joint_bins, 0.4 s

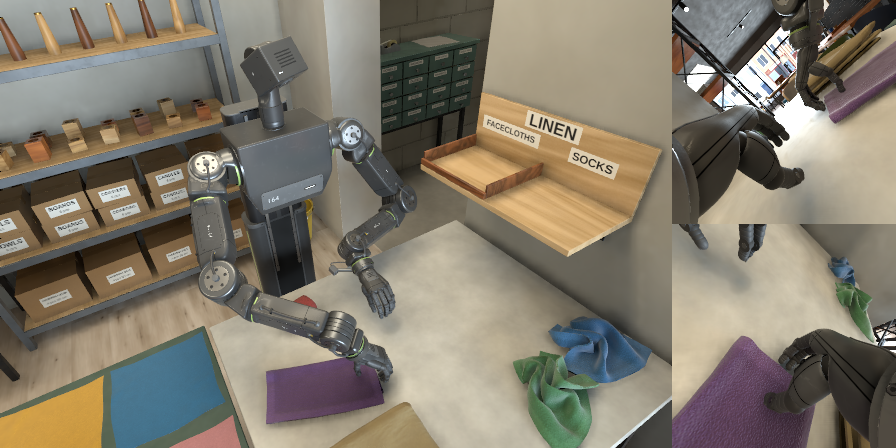R joints 58 18 -72 64 75 -59 -34, 569 -36 22, -5 -15 -99, 31 94 -16, 41, tips 12 13 104, 18 66 105, 3 66 105, -11 67 102, -23 68 92. L joints 15 34 -62 122 -31 -70 72, 445 74 56, 46 -3 -89, -88 5 -46, 40, tips 13 -13 104, 18 -66 105, 4 -65 106, -11 -66 102, -23 -67 92. Torso joints 716. Base. Camera 1081 -342 907, -73 36 -58, 49 87 -8

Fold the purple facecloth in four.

127 128 128 127 128 129 127 128 128 128 128 128 128 128 128 128 128 128 128 128 128 128 128 128 128 128 128 128 128 128 125 128 128 128 128 128 128 128 128 128 128 128 128 128 128 128 128 128 128 128
